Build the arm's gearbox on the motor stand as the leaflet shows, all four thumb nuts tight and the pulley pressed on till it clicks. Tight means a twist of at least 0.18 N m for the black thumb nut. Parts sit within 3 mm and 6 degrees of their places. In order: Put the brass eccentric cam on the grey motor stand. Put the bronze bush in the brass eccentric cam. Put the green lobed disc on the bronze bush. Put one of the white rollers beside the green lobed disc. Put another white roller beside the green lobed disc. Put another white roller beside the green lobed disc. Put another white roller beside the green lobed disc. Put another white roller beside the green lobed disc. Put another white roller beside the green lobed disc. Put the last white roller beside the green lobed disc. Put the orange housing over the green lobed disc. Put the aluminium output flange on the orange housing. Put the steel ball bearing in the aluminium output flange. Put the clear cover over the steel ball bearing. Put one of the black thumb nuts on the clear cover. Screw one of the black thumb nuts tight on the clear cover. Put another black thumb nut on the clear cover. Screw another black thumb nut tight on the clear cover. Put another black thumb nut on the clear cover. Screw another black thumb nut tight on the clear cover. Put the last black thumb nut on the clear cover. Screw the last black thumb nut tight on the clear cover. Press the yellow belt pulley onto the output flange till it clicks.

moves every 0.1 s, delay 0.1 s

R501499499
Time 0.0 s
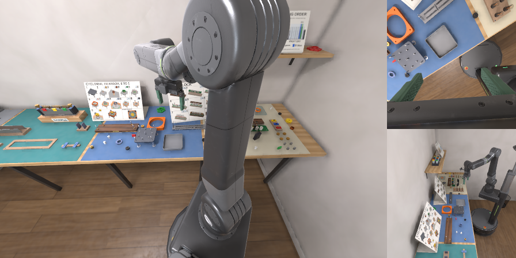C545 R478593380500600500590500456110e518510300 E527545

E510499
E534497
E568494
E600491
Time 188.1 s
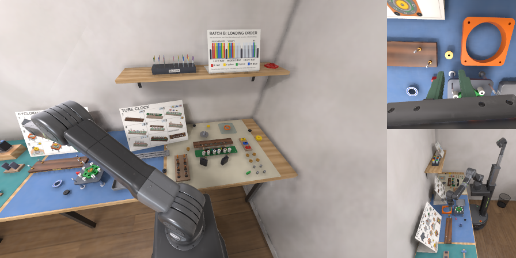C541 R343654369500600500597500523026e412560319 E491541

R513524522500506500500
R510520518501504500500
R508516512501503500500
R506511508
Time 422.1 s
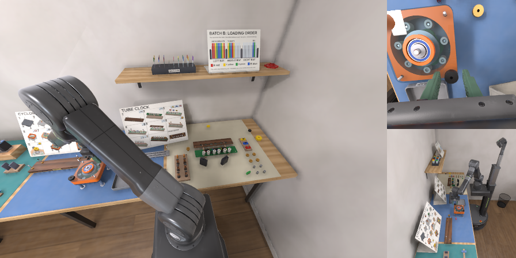C541 R370657355500600500486500599040e427539311 E491541

hold
R502499500
hold
hold
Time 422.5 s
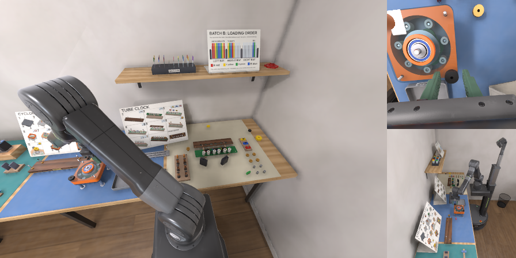C541 R370657355500600500486500599040e428539311 E491541

hold
R501499500500500500493
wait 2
R501499499500500500504
hold
R501499499500500500493
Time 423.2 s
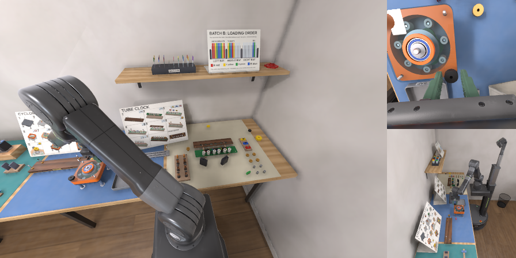C541 R370657355500600500486500599033e428539311 E491541

hold
hold
R501499500500500500493
hold
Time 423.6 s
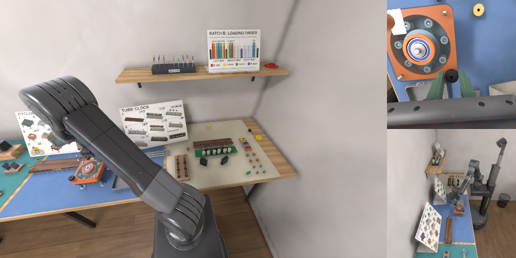C541 R370657355500600500486500599025e427539311 E491541

R501499499500500501493
R501499499500500501504
R501499499500500500500
hold
hold
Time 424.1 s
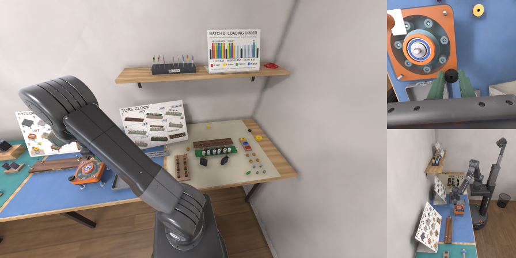C541 R370657355500600500486500599025e428539311 E491541

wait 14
R501499499500509500500
R501500499500525500500
R501500499500536500500
R501499500500539500500
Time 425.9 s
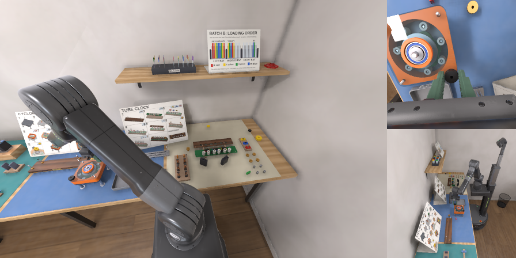C541 R370657355500600500504500600025e428539311 E491541

R501499500500539500500
R501499500500539500500
R501499500500539500500
R501499500500539500500
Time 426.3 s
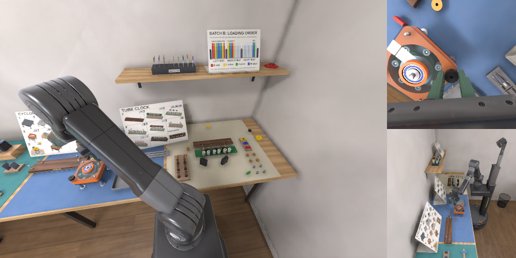C541 R370657355500600500565500576025e427539311 E491541

R501499500500539500500
R501499500500539500500
R500499500500539500500
R500499500501539500500
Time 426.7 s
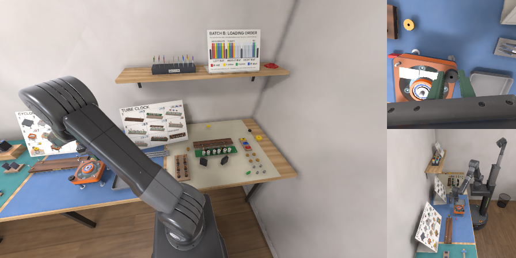C541 R370657355500600500596500526025e427540311 E491541

R501499500501539500500
R501499500500539501500
R501499500500539501500
R501499500500539500500
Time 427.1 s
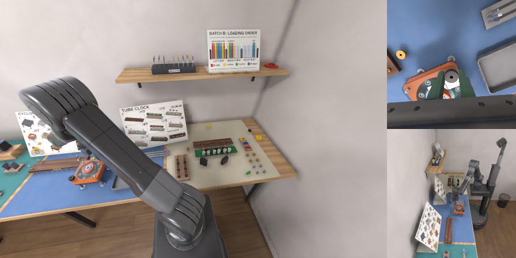C541 R370657355500600500595500468025e427539311 E491541

R501499500500539500500
R501499499501539500500
R501499499500539500500
R501499499500540500500
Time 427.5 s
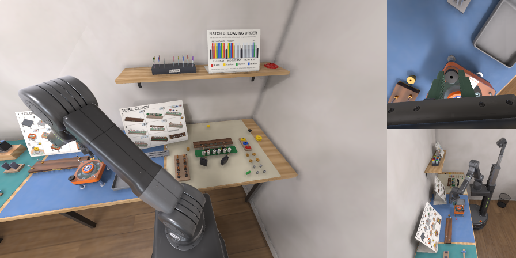C541 R370657355500600501560500420025e427539311 E491541

R501499500500540500500
R501499500500530500500
R501499499500514500500
hold
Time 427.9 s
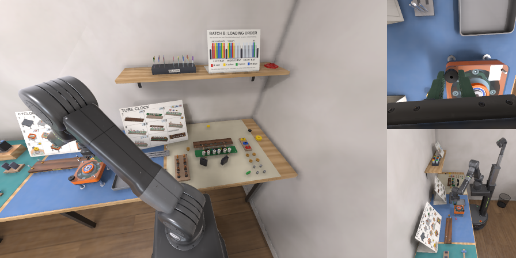C541 R370657355500600500515500401025e427540311 E491541

hold
R501499499500500500515
hold
hold
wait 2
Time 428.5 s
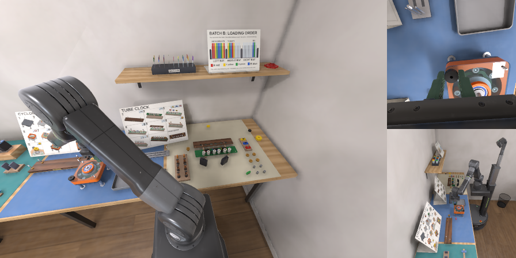C541 R370657355500600500514500401039e427540311 E491541

hold
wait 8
R501499500500493500500
R501499500500481500500
R501499500500472500500
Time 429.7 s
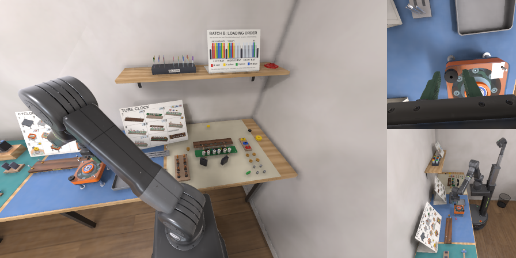C541 R370657355501600500522500402040e427540311 E491541

R501499500500470500500
R502499499500470500500
R502499499500470500500
R501499500500470500500
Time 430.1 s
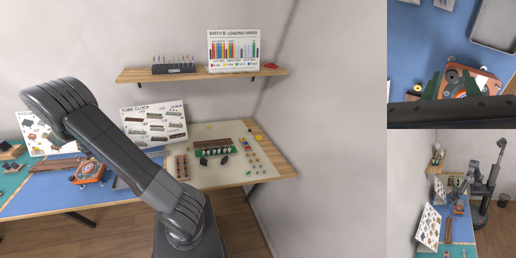C541 R371657355501600500563500422040e427539311 E491541

R501500500500469500500
R501500500500469500500
R501499499500470500500
R501499499500470501500
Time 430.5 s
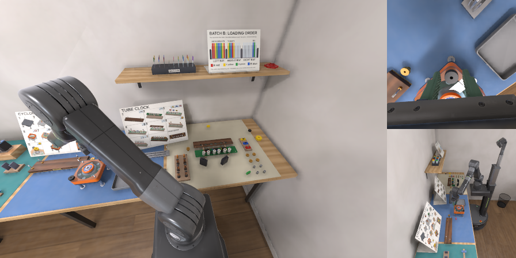C541 R370657356500600501591500459040e427540311 E491541

R501499499500470501500
R501499500500470500500
R501499500500470500500
R501499500500470500500
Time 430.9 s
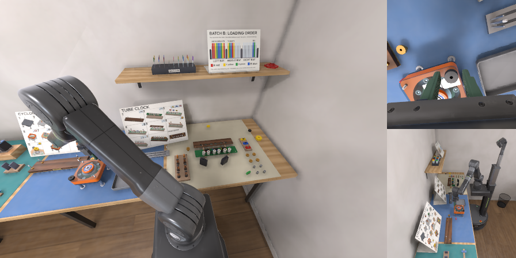C541 R370657356500600501600500504040e427539311 E491541

R501499499500470500500
R501499499500470500500
R501499499500470500500
R501499499501469500500
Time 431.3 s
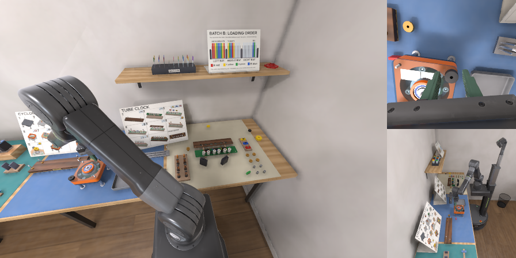C541 R370657355499600500588500548040e427539311 E491541

R501499499501469500500
R501499499500470500500
R501500500500470500500
R501500500500470500500
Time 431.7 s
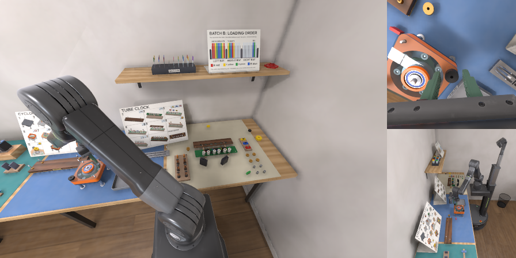C541 R370657355499600501561500579040e428539311 E491541

R502499500500470500500
R501499500500470500500
R501499499500470500500
R501499499500470500500
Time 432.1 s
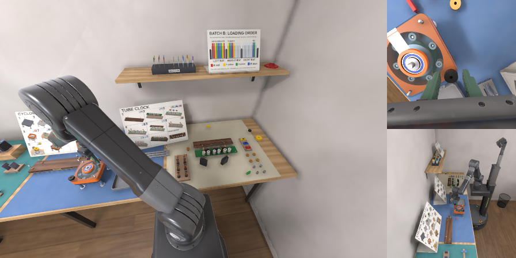C541 R370657355499600500514500599040e428539311 E491541

R501499499500476500500
hold
hold
R501499499500500500500
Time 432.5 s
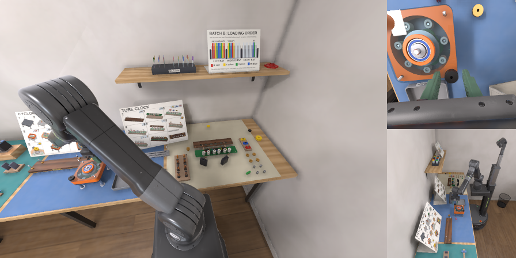C541 R370657355499600500486500599040e428539311 E491541

hold
hold
R501499500
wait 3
R501499499501500500493
hold
hold
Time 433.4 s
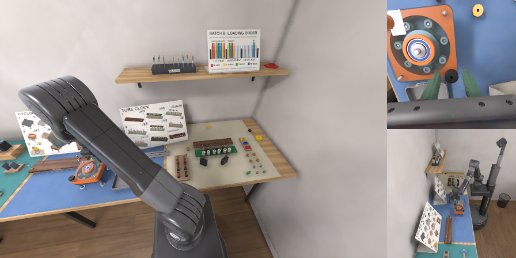C541 R370657355500600500486500599040e428539311 E491541

R501499500500500500504
R501499500500500500493
hold
hold
R501500499500500500493
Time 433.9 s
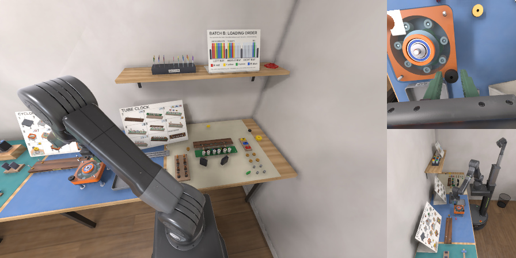C541 R370657355500600500486500599026e428539311 E491541

hold
hold
R501500500500500500493
R501499500500500500504
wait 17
R501499499500509501500
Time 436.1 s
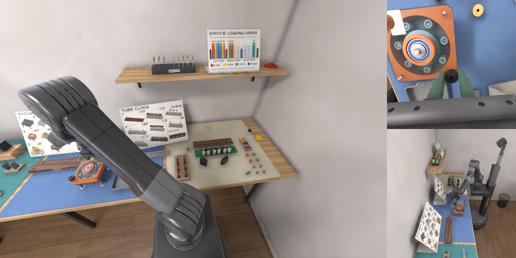C541 R370657355500600500486500599025e428539311 E491541

R501499500500525501500
R501499500500535500500
R501499500500539500500
R501499499500539500500
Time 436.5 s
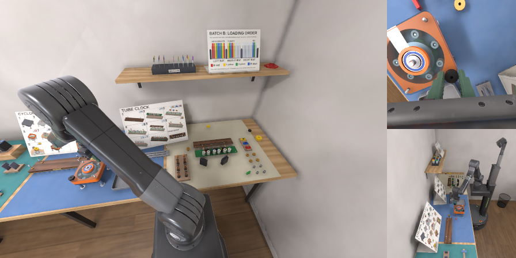C541 R370657355499600501533500594025e428539311 E491541

R501499499500539500500
R501499499500539501500
R501499499500539501500
R501499499500539500500
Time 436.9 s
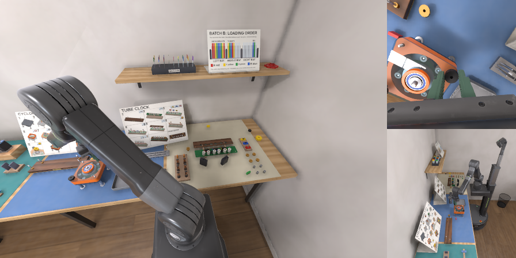C541 R370657355499600501580500560025e427539311 E491541

R501500499499539500500
R501500499499539501500
R501499499500539500500
R501499499500539500500
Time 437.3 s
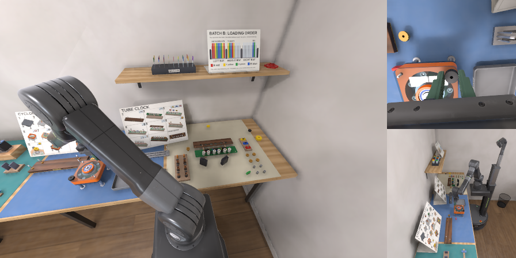C541 R370657355500600501600500504025e427539311 E491541

R501499499500539501500
R501499499500540501500
R501499499500540500500
R501499499500539500500
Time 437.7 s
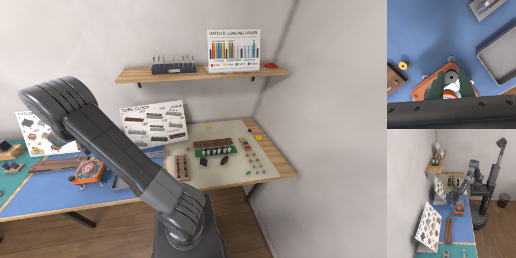C541 R370657355500600501585500447025e427539311 E491541

R501499499500539500500
R501499499500539500500
R501499499500539500500
R501499499500539501500
